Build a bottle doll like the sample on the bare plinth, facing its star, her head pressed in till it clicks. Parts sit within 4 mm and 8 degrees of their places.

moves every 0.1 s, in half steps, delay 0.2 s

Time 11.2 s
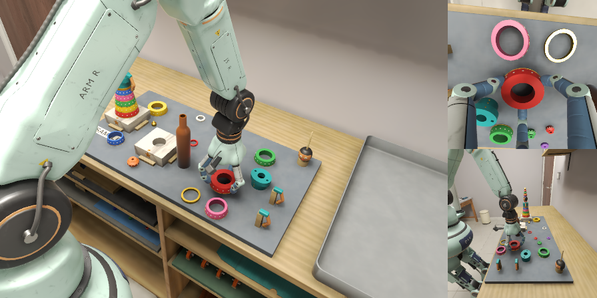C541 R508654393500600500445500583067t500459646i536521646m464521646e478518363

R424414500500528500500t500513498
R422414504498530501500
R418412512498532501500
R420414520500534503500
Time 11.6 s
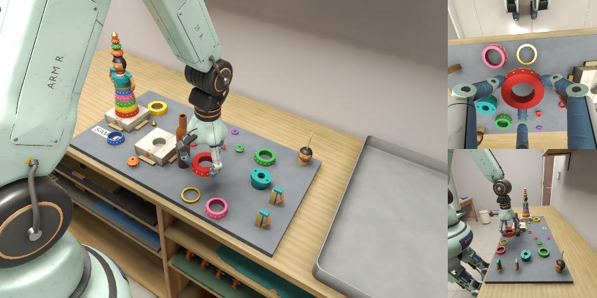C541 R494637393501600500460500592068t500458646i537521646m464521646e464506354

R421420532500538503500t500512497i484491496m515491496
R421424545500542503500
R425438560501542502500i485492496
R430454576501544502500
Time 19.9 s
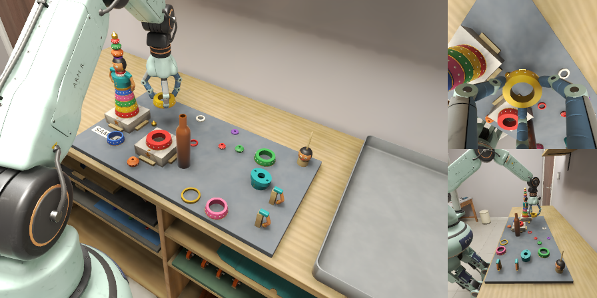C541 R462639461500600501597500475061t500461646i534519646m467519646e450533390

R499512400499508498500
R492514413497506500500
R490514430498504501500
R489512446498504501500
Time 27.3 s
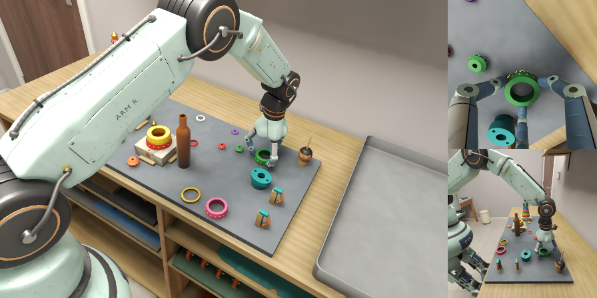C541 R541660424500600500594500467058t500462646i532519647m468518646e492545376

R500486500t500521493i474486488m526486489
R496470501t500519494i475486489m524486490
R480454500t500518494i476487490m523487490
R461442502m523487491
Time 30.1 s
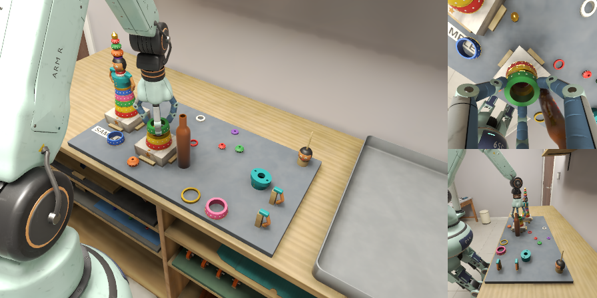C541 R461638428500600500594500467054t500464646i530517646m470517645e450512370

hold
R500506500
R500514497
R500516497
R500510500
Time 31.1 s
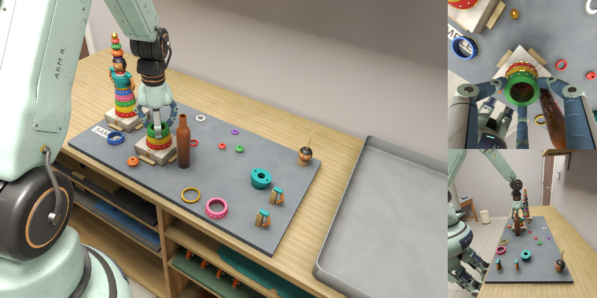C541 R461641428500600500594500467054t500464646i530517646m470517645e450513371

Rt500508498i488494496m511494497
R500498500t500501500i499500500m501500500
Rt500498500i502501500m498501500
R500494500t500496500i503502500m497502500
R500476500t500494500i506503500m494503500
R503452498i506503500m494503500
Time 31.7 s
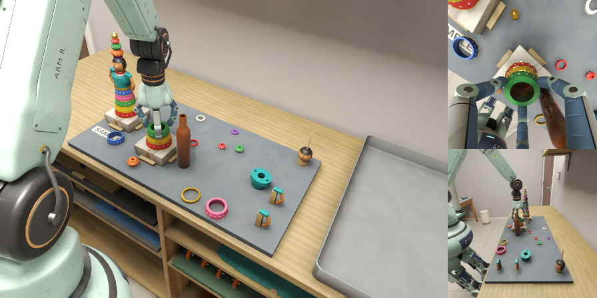C541 R461641428500600500594500467059t500462646i532519646m468518646e450513371

R514428489
R528410481
R542418473m499501501
R553434467
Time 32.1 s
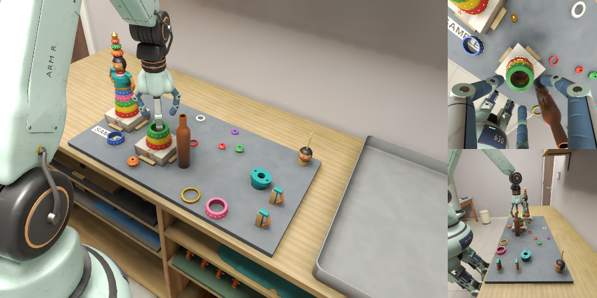C541 R463629426500600500594500467070t500457646i537521646m463521646e450509365

R553452467
R547466469
R535482476
R522492486
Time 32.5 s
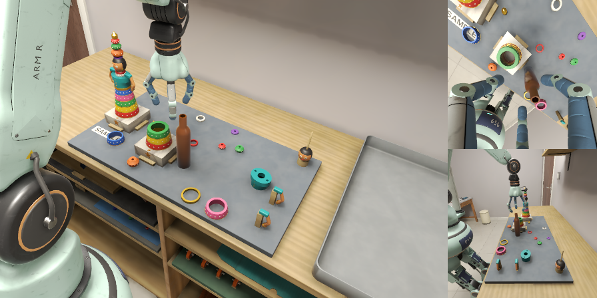C541 R474615419500600500594500467071t500457646i538522646m462522647e450502354

R511496494
hold
R500500500
hold
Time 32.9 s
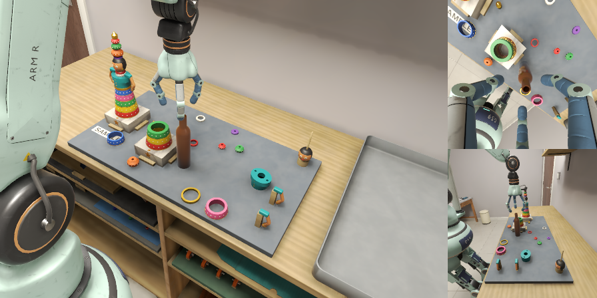C541 R478613417500600500594500467071t500457646i538522646m462522647e451501351

hold
R503496498t500511501i490494501m510494500
R508494494m511494500
R510494493t500512500i490494500m511494499
R510500493t500508500i490494500m510494500
R508506494t500508498i491495497m509495497
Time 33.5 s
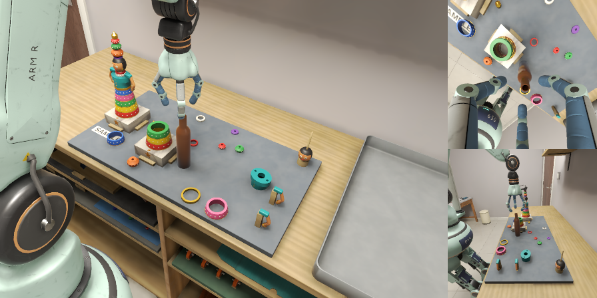C541 R479613416500600500594500467057t500464647i532518647m468518647e451501350

R506514495t500504500i496498500m503498500
R503520498t500506499i493496498m506496498
R502522499t500513495i485491493m515491493
R502522499t500503499i496498499m504498499
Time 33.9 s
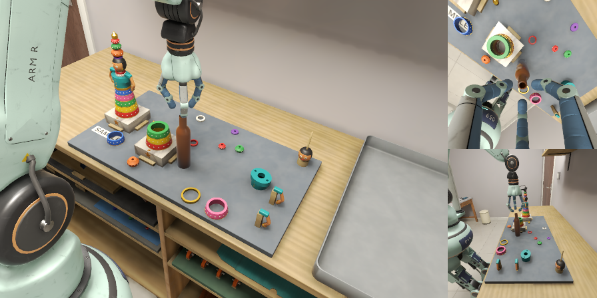C541 R480614415500600500594500467035t500474646i522513645m478513645e452501350

R500522500t500497501i504502502m497502502
R500520500
R500516500t500496502
R500512500
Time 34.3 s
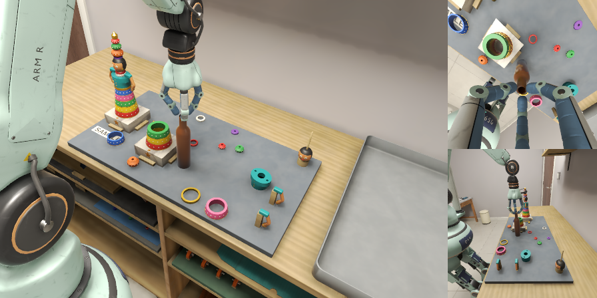C541 R481619414500600500594500467022t500479645i516509644m484509644e453502353

R500508500
R500504500
hold
hold
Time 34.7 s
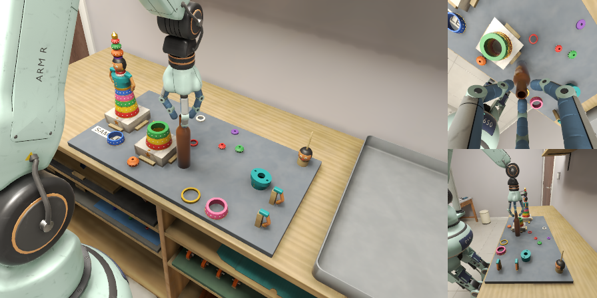C541 R481621414500600500594500467033t500475646i521512646m479512646e454503354

Rt500506500i495498500m504498500
Rt500512500i490495500m509495500
Rt500512500i490495500m510494500
Rt500503499i496498499m504498499
Rt500510494i487492492m513492492
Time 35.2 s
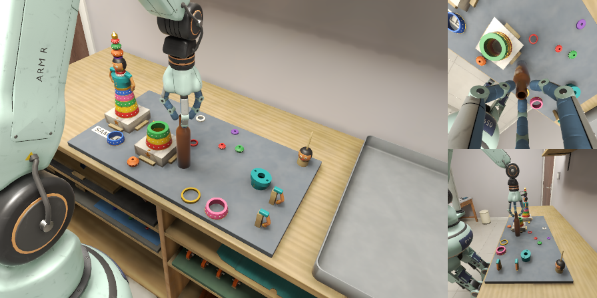C541 R481622414500600500594500467025t500480647i518511647m482511646e454503354

Rt500518489i477486484m523486484
R500498500t500523486i473484479m527484479
R500482500i473485480m527484480
R498464501i473485480
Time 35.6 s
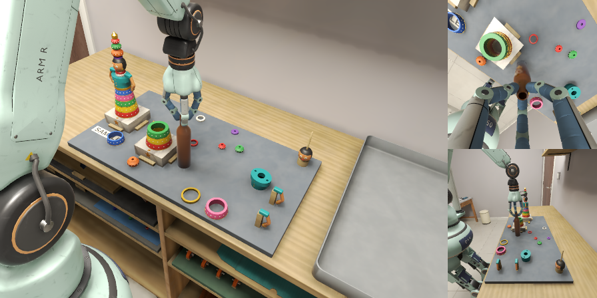C541 R481622414500600500594500467014t500485645i513507645m487508645e454503354

R496442501t500522487
R491424504
R478410511
R464408522
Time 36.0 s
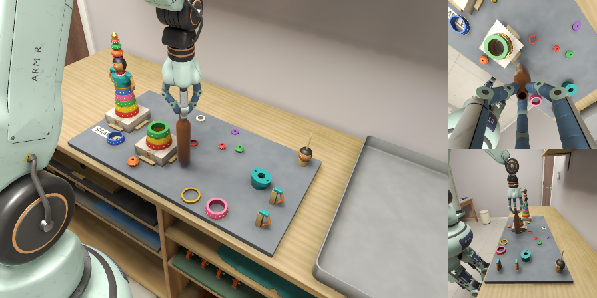C541 R480615415500600500594500467013t500486645i513507645m487508645e452501350

R450426530
R442444536
R445468534
R452484529
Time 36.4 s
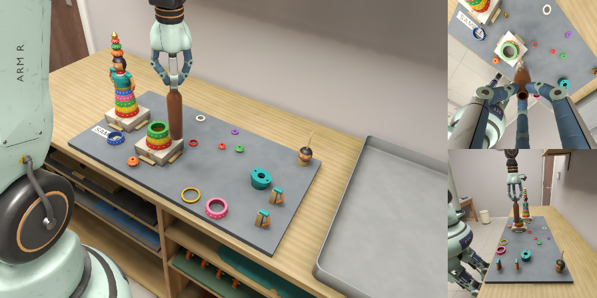C541 R473596419501600500594499467013t500486645i513507645m487508645e447498344

R463496521
R475500514501500502500
hold
R498500501
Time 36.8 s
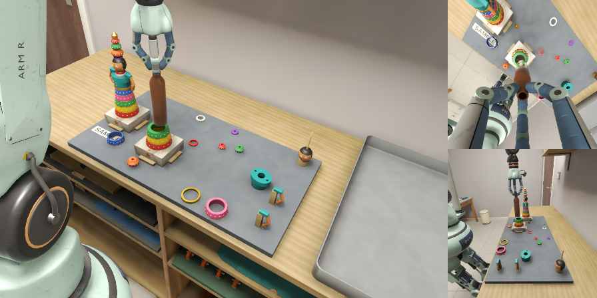C541 R463592425501600500594499467013t500486645i513507645m487508645e445498346

hold
hold
hold
Rm526483480
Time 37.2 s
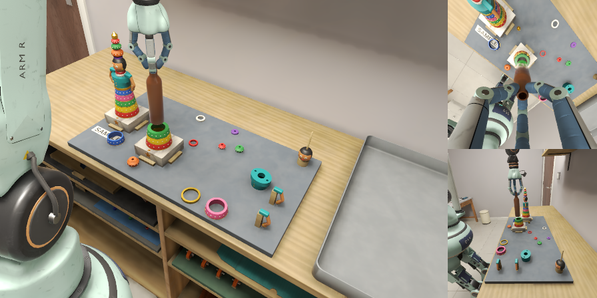C541 R461592426500600500594500467013t500486645i513507645m487508645e445499347

hold
hold
R500506503
R499512506
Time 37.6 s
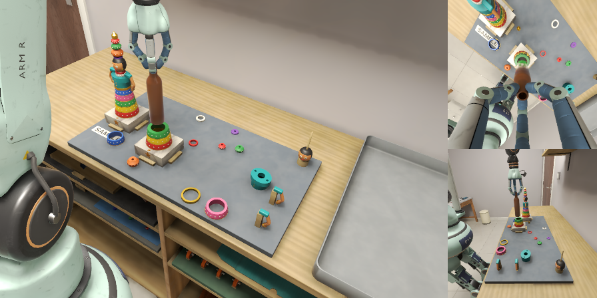C541 R461592426500600500594500467013t500486645i513507645m487507645e445499347

R499516506
R499516506
R499516506
R500514503
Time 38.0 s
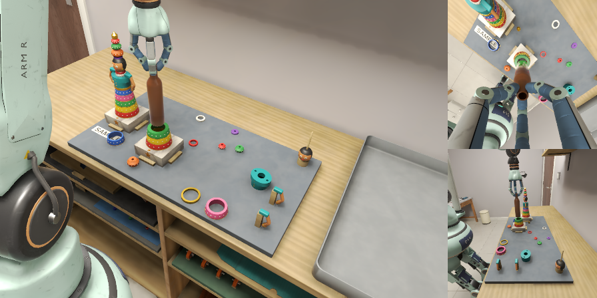C541 R461594427500600500594500467013t500486645i513507645m487507645e445499348

R498514501
R500512500
R500512500
R500512500
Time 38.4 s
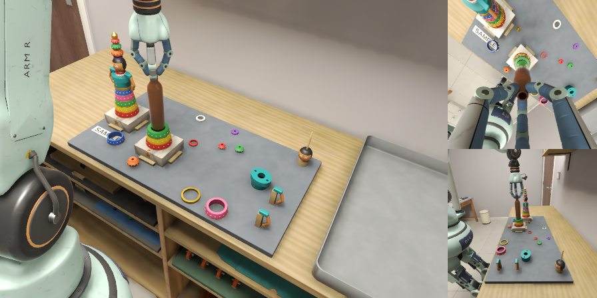C541 R461598428500600500594500467013t500486645i513507645m487507645e446500350

R500508500
hold
hold
hold
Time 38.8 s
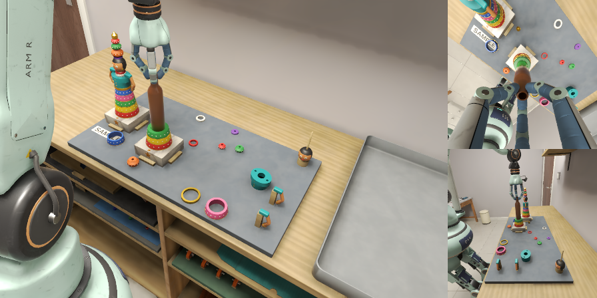C541 R461600428500600500594500467013t500486645i513507645m487507645e446500351

R500516500
R500534500
R498540501
R498538501
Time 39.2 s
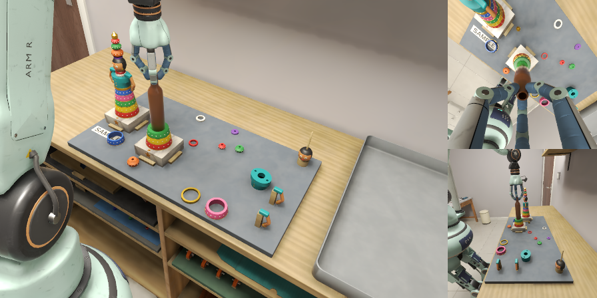C541 R461602428500600500594500467013t500486645i513507645m487507645e446501352

R500536500
R500530500
R500524500
R500518500
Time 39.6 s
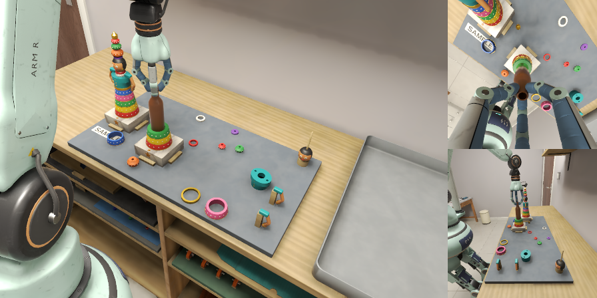C541 R461610428500600500594500467013t500486645i513507645m487507645e447503355

R500510500
hold
hold
hold
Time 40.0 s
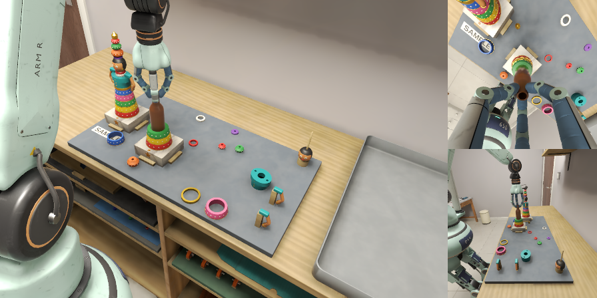C541 R461615428500600500594500467013t500486645i513507645m487507645e447504357

R500510500
R500518500
R500520500
R500516500
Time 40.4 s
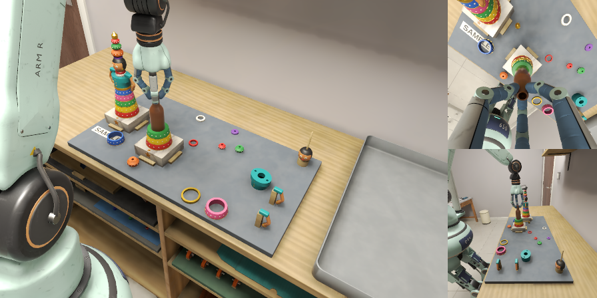C541 R461616428500600500594500467013t500486645i513507645m487507645e447504358

R500510500
hold
hold
hold
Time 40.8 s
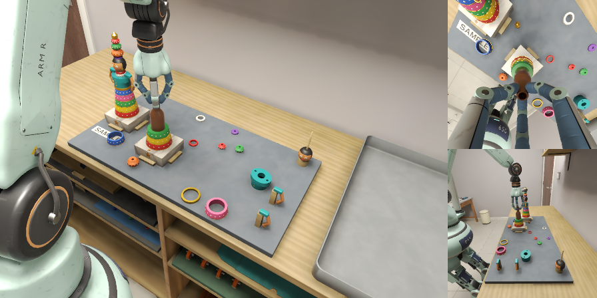C541 R461619428500600500594500467013t500486645i513507645m487507645e448505359

Rt500511494i485492491m514490491
Rt500499500i499500500m501500500
Rt500498500i502501500m498501500
R500494500t500496500i504502500m497502500
R500476497t500490500i509505500m491505500
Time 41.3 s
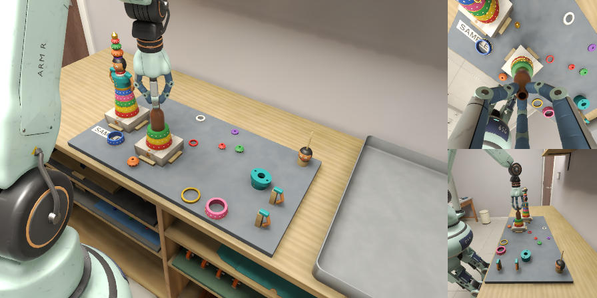C541 R461619428500600500594500467014t500485645i513507645m486507645e448505359

R503460490t500475500i521512500m479512500
R511466469500494500500t500478501i520512501m480512501
R520484444500490500500
R532512420498486501500
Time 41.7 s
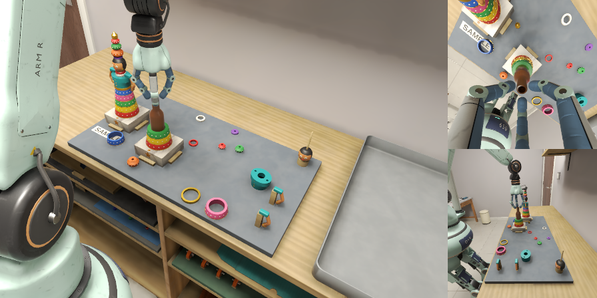C541 R461614427500600500594500467035t500474646i522512646m478512646e447503356

R541536409497484500500
R550550407499482498500t500499500
R555558410500482500500
R560562417500482500500
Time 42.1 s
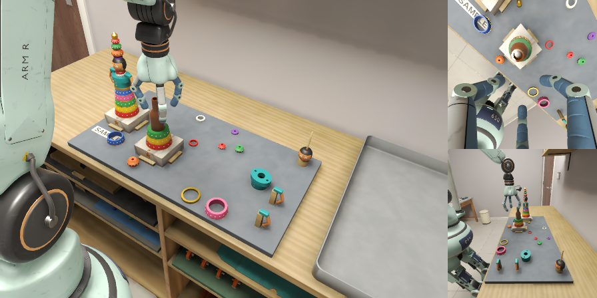C541 R468616411500600500597500477067t500459646i536521646m464521646e448499347

R565566420499482498500
R570570427499482498500
R572570433499484498500
R576570438499484498500
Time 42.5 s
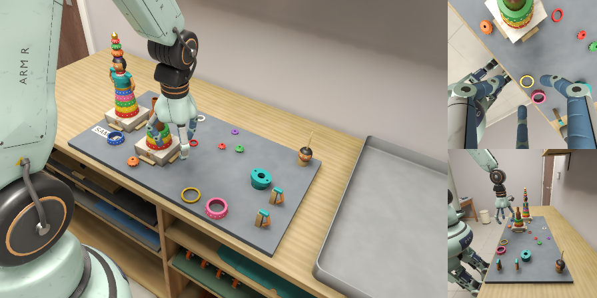C541 R480629392499600501600501490068t500458646i536521646m464521646e453499345

R573566444499484498500
R565556456499486498500
R554544469499490498500
R539532478499494498500
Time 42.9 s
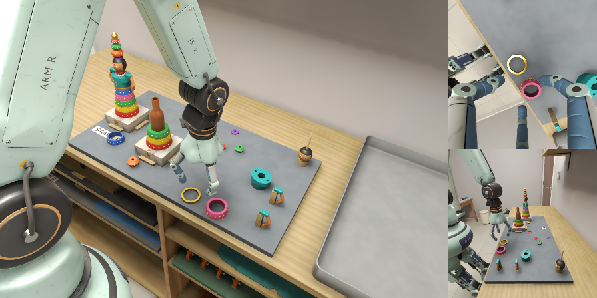C541 R495644379499600500600501502068t500458646i536521646m464521646e466505350

R525522486500496497500
R512510493
hold
hold
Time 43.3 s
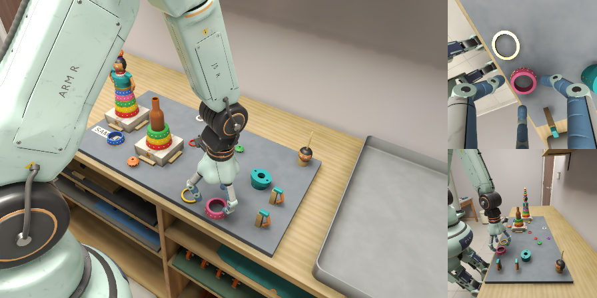C541 R504651374500600500600500508068t500458646i536521646m464521646e475510352

hold
R501522502
R502540503
R502540503
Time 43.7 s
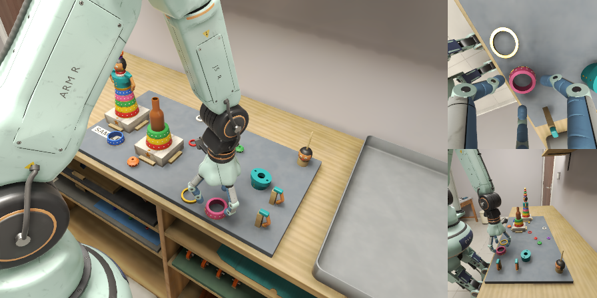C541 R505652373500600500600500508068t500458646i536521646m464521646e475510352

R501528502
R497514500
R499504498500500500500
R500500500
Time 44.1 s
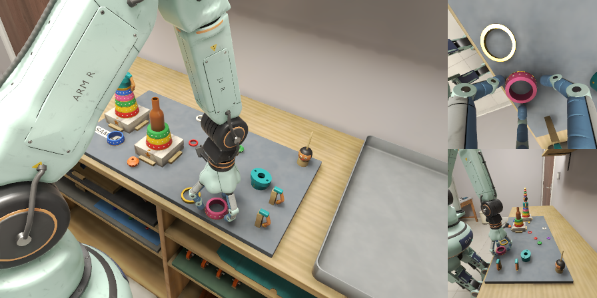C541 R505659374500600500600500508068t500458646i536521646m464521646e480516357

hold
hold
hold
Rt500511500i490495500m510494500
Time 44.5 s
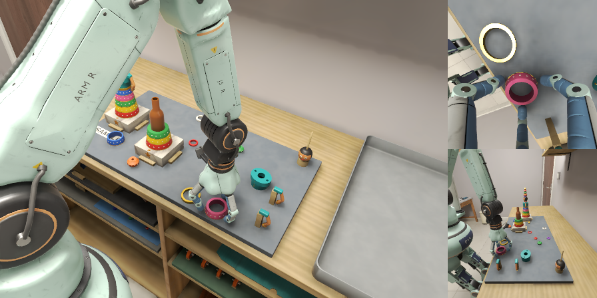C541 R505660374500600500600500508068t500458646i536521646m464521646e480516357

Rt500506499i492496499m508495499
Rt500503500i497498500m503498500
Rt500504500i500499500m501500500
Rt500511498i488493497m512493497
Rt500521493i475486490m525486490
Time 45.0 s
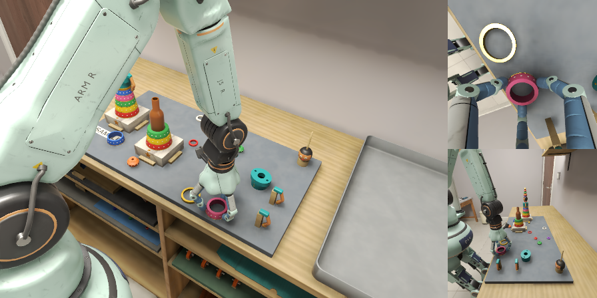C541 R505660374500600500600500508056t500464646i531518646m469517646e480516357

Rt500525489i468482483m532481483
Rt500522491i472484486m529484485
R500490500t500520493i474485488m526485488
R498470501t500518493i476486489m525486488
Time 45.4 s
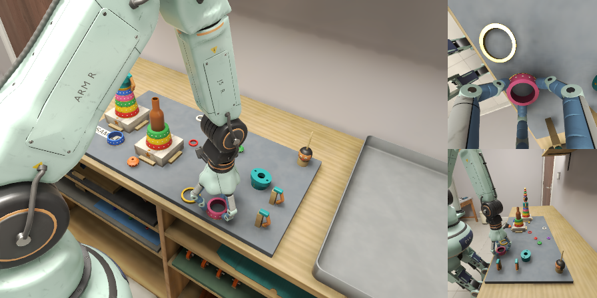C541 R505660374500600500600500508049t500468646i528517646m471516646e480516357

R490444510500498500500t500517494i477486490m524487489
R477422525500494500500t500516494i478487490m523487490
R464412542500490500500i479487491
R454412558498486501500m523488490
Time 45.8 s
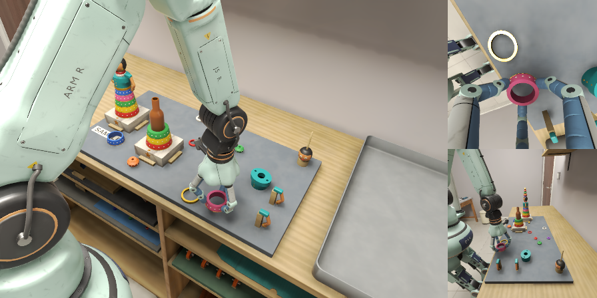C541 R503651375500600500600500509049t500468646i528516646m471516646e476512354

R445416567498484501500m522488490
R442420572501484502500i479488491
R437426576501484502500
R435428580501482502500
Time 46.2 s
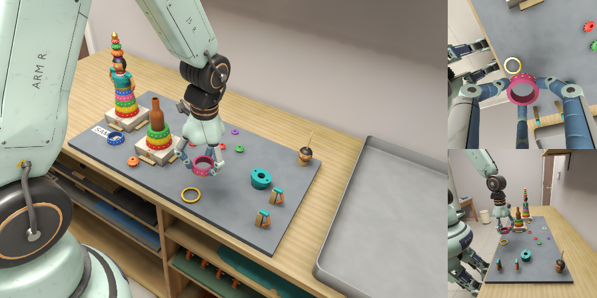C541 R493632388501600500598499520049t500468646i528516646m471516646e460502348

R434434582500482503500
R431438585500482503500
R432446582500482500500
R432450582501482502500
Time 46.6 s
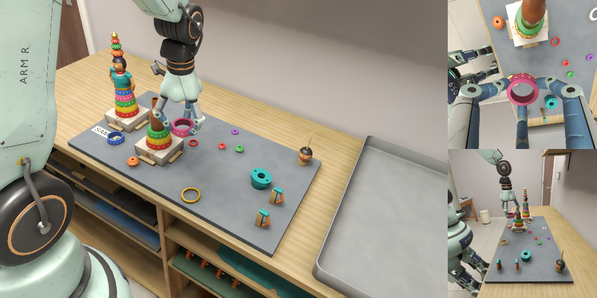C541 R479617405500600499595500532049t500468646i528516646m471516646e451499345

R437464576501484502500
R447478566501486502500
R463496548501488502500
R478510527
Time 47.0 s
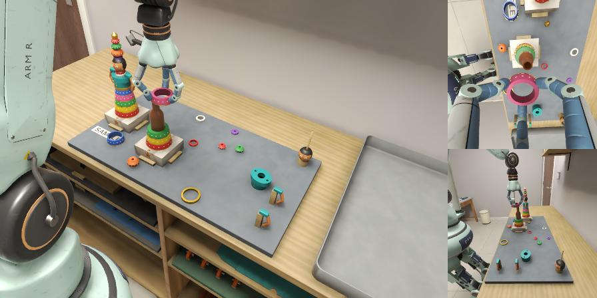C541 R466608422501600500590500544049t500468646i528516646m471516646e448500350

R490514513
R496508505500498500500
R500502500
hold
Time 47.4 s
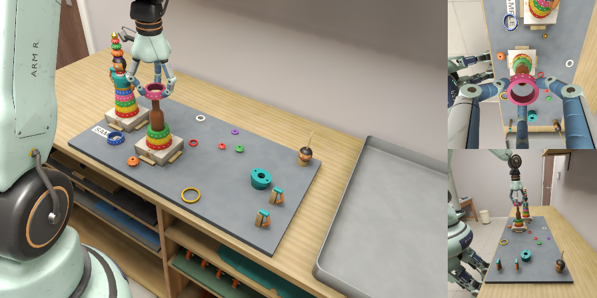C541 R461609428500600500588500548049t500468646i528516646m471516646e447502355

hold
hold
R498524501
R498548501
R498560501
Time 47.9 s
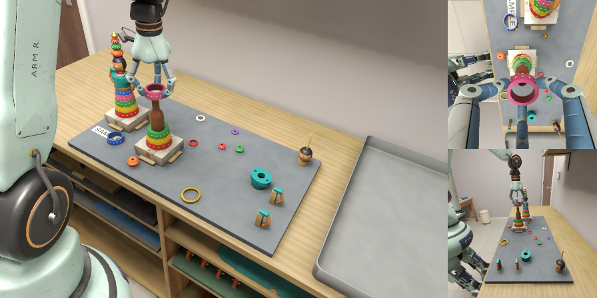C541 R461610428500600500588500548049t500468646i528516646m471516646e447502355

R500558500
R499550498
R500538500
R500536500
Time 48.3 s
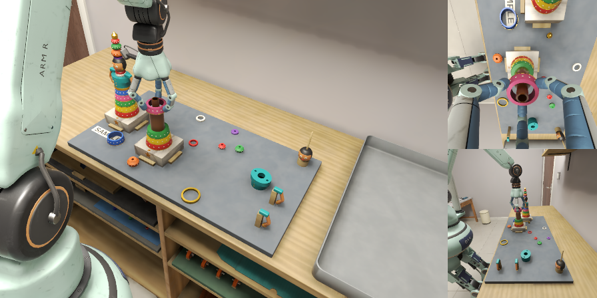C541 R461622428500600499588500548049t500468646i528516646m471516646e448506361

R500540500
R500542500
R500540500
R499532498
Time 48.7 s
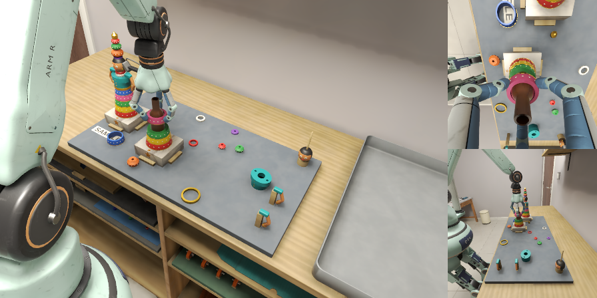C541 R461630428500600499588500548049t500468646i528516646m471516646e449509365

R500522500t500515495
R500510500
hold
hold
